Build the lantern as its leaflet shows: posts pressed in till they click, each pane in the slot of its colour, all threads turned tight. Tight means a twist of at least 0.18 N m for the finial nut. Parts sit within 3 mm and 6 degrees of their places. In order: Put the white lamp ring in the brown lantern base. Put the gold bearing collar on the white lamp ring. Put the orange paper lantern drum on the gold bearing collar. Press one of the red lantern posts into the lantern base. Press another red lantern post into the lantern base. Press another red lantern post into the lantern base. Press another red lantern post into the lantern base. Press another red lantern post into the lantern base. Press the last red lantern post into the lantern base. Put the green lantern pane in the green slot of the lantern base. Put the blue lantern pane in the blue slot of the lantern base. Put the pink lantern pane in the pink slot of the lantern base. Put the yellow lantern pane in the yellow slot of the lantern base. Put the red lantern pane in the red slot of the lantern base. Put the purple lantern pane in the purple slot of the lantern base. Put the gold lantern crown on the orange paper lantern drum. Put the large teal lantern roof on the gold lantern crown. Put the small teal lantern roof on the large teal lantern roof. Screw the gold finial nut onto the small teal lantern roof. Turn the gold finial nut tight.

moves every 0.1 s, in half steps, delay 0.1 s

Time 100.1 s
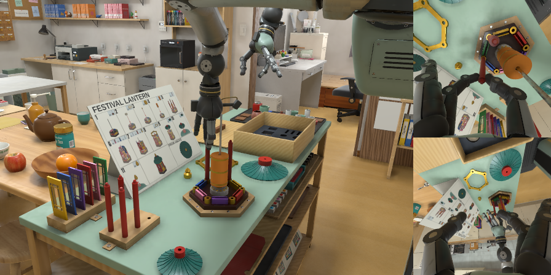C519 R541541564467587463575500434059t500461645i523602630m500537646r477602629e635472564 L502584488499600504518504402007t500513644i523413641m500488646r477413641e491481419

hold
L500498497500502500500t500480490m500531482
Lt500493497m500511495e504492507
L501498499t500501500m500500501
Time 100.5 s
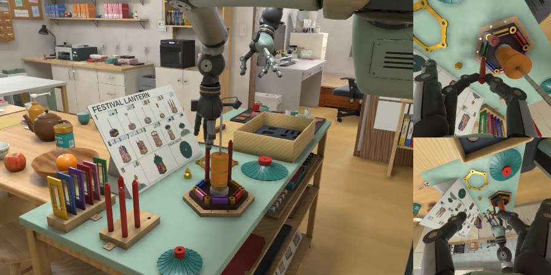C519 R541541564467587463575500434059t500461645i523602630m500537646r477602629e635472564 L502584488499600504518504402008t500513644i523413641m500488646r477413641e491480419

Lm500499500
hold
L501498496t500500499m500500499
Lt500502499m500498499
Lt500504499m500496499
Lt500504500
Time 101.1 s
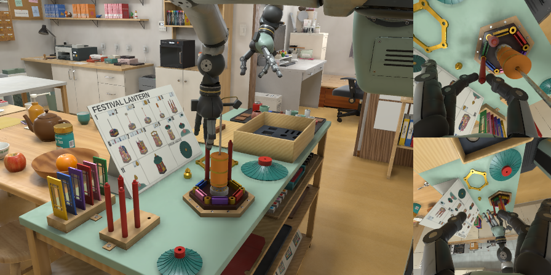C519 R541542564467587463575500434059t500461645i523602630m500537646r477602629e635471564 L502583488499600504517504402013t500516644i523413641m500486646r477413641e491479419

Li500497498r500497498
L501496496i500492494m500498501r500492494
L501490496t500501501
L500482497i500491494r500491494
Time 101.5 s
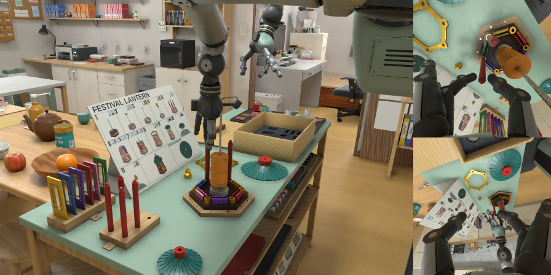C519 R541541564467587463575500434059t500461645i523602630m500537646r477602629e635471564 L502583488499600504517504402020t500519644i523411640m500482646r477411640e491479419

L500472497t500501500i500491493m500499500r500491492
L496460493t500501500i500492494r500492494
L487454484500502500500
L467466465499506499500
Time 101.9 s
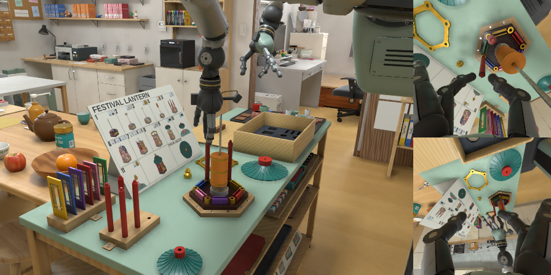C519 R541542564467587463575500434059t500461645i523602630m500537646r477602629e635471564 L502577488499600504518505402022t500520645i523400632m500481646r477401632e490476418

L449482446499508499500i500499499r500499499
L436494428499508499500
L429500415497508500500e472486427
L426500404497508500500i500498498e474486421
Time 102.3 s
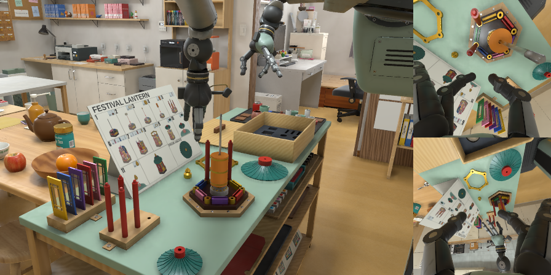C519 R541541564467587463575500434059t500461645i523602630m500537646r477602629e635471564 L492573477499600504512504401023t500521645i523399631m500481646r477398629e485472407

L428500400497506500500e477490418
L428500400496506499500e483490424
L429500398496508499500e487492422
L430498403497506500500e491496426
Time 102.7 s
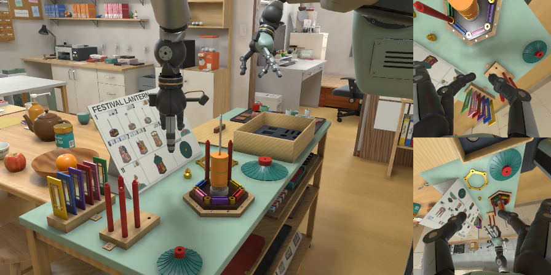C519 R541541564467587463575500434059t500461645i523602630m500537646r477602629e635471564 L476573456500600502507502400023t500521645i523399631m500481646r477397629e480469388

L438500410497506500500e496494436
L447504422
L457508438499504501500
L473518459
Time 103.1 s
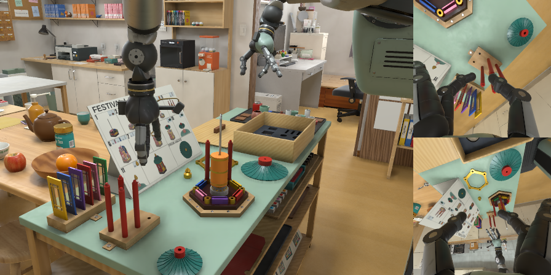C519 R541541564467587463575500434059t500461645i523602630m500537646r477602629e635471564 L462574437500600500502500400023t500521645i523399631m500481646r477397629e480468373

L489522480
L497518492500500500500
L500510497
hold
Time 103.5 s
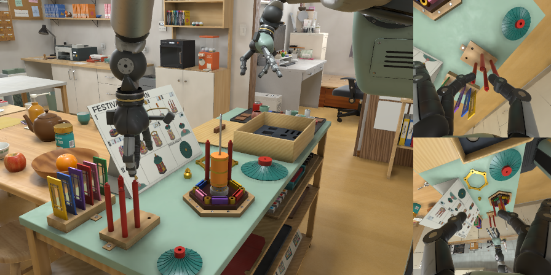C519 R541541564467587463575500434059t500461645i523602630m500537646r477602629e635471564 L458577432500600500501500400023t500521645i523399631m500481646r477397629e479470369

L503500497500500500500
L503498497
hold
L500502497
L500518497
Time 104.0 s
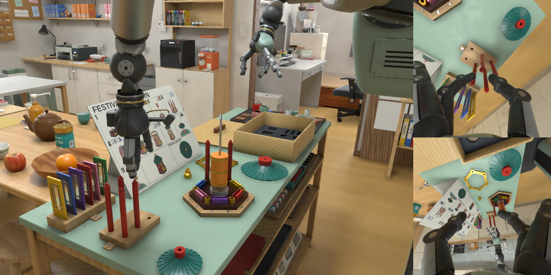C519 R541541564467587463575500434059t500461645i523602630m500537646r477602629e635471564 L458578431500600500501500400023t500521645i523399631m500481646r477397629e479471370

L500534497
L500544497
L501542499t500499500i500498498m500501500
L501524496t500496500m500504500
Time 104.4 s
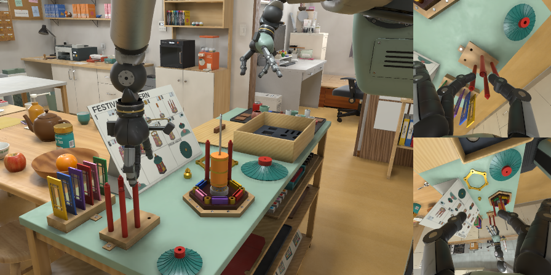C519 R541541564467587463575500434059t500461645i523602630m500537646r477602629e635471564 L458584432500600500501500400023t500521645i523399631m500481646r477397629e479475371

hold
Lt500496500m500504500
Lt500496500m500504500
L501500499t500496500m500504500
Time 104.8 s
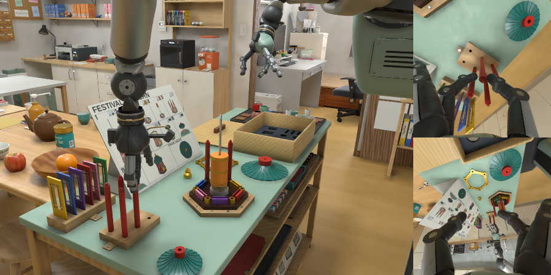C519 R541541564467587463575500434059t500461645i523602630m500537646r477602629e635471564 L458588431500600500501500400016t500518645i523400631m500484646r477397629e479477372

Lt500496500m500504500
Lt500499500m500501500
Lt500490496i500499499m500516493r500503503
Lt500480490i500502502m500531482r500506505
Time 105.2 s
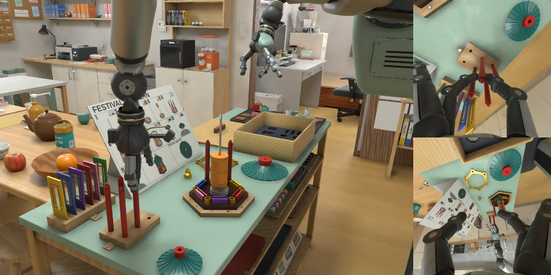C519 R541542564467587463575500434059t500461645i523602630m500537646r477602629e635471564 L458588432500600500501500400011t500515645i523400631m500486647r477397629e479477372

L501498496t500473484i500505504m500539473
L501494496t500474485i500507505m500538475r500506505e501490507
L500488497i500507505m500538475r500506505e501488510
L500476497i500507505r500507505e501486501
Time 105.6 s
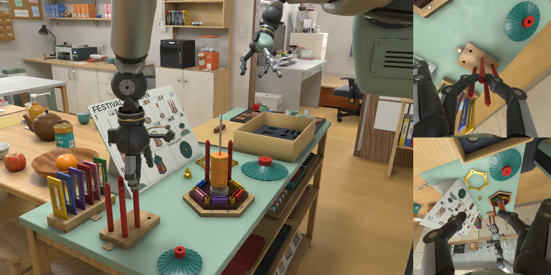C519 R541542564467587463575500434059t500461645i523602630m500537646r477602629e635472564 L458588431500600500501500400007t500513644i523405635m500488645r477403634e479476372

L504468499i500507504r500507505e501484499
L520458500500504500500i500507504
L538454504500510500500i500505503r500505503
L566468510500516500500i500506503
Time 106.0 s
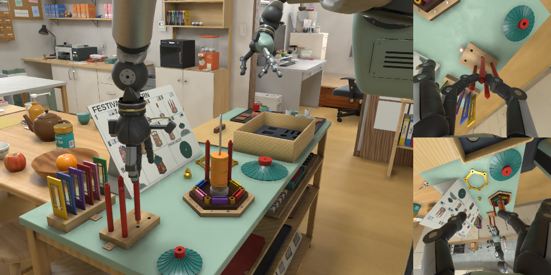C519 R541541564467587463575500434059t500461645i523602630m500537646r477602629e635471564 L460582432500600500500500400007t500513644i523414641m500488645r477410639e479472370

L595486515501520499500
L615492521501524499500r500503502
L626492524501528499500i500504501r500504502e500490528
L630492528504528499500e502492541
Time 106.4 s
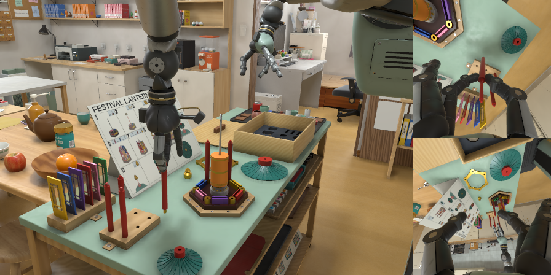C519 R541541564467587463575500434059t500461645i523602630m500537646r477602629e635471564 L475577435500600500488500401007t500513644i523419644m500488645r477414642e479469371

L629490535504526499500e504494561
L623490549503522497500
L613488565503516497500i500500501r500502501
L596490582504508499500
